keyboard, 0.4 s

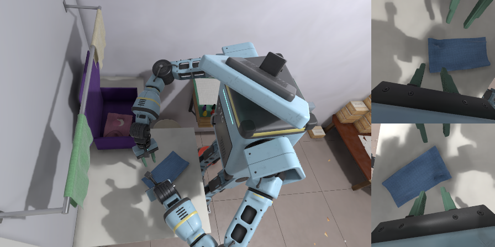R -42 1051 463, 24 92 -31, -86 4 -52, 37. L 0 1049 329, -17 92 35, 85 -5 53, 39. Base. Camera 1139, 11 82 56, 99 -13 0

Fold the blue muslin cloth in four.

R> a15 f13 s32 k1 q11 l1 L> d19 f13 s4 i2 q11 j1
